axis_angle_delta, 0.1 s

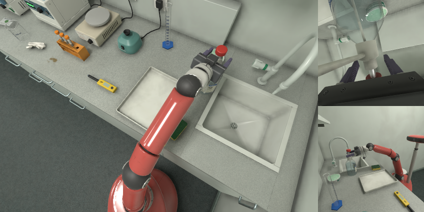R 507 -501 1068, 57 -78 -25, 81 59 0, 72. Camera 155 -191 1560, 39 -6 -92, -24 -97 -4

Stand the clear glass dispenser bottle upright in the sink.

position: 0.0 0.0 0.0; gripper: 3.2
